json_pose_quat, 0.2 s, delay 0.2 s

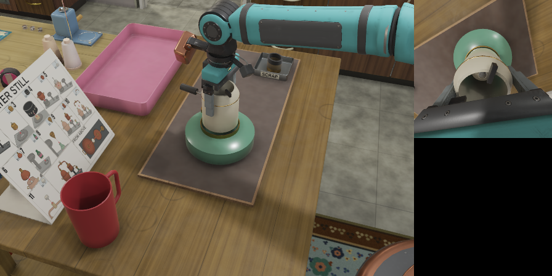R 726 278 167, 0 0 -100, -35 94 0, 99. Base. Camera 58 835 857, 58 -44 -69, -61 -79 -1
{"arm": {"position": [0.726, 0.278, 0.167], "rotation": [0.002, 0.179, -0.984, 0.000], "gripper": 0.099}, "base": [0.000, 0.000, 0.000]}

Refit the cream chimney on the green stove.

{"arm": {"position": [0.726, 0.278, 0.151], "gripper": 0.089}}
